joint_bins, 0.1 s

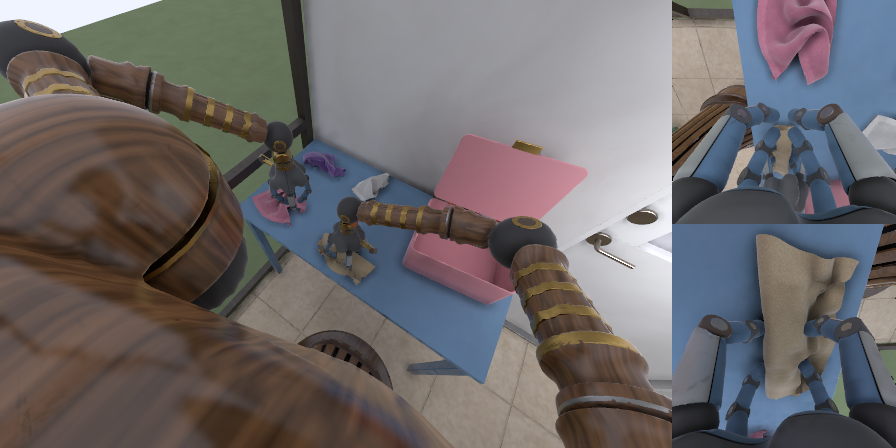R joints -9 69 -110 83 72 -68 -34, 446 250 810, -4 0 -100, -68 73 3, 72, tips 0 -48 180, 48 3 180, 1 44 180, -53 -1 179. L joints 83 101 -124 125 78 -56 -93, 449 489 969, 0 0 -100, 70 71 0, 23, tips 0 21 179, 22 0 179, 0 -21 179, -22 0 179. Torso joints 459. Base. Head 35 58. Camera 92 45 1684, 43 30 -85, 57 -82 0

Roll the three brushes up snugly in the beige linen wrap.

128 128 128 128 128 128 128 73 128 128 128 128 128 128 127 132 128 128 128 128 128 128 128 128 128 128 128 30 128 128 128 128 128 128 128 128 128 128 128 128 128 128 128 128 128 128
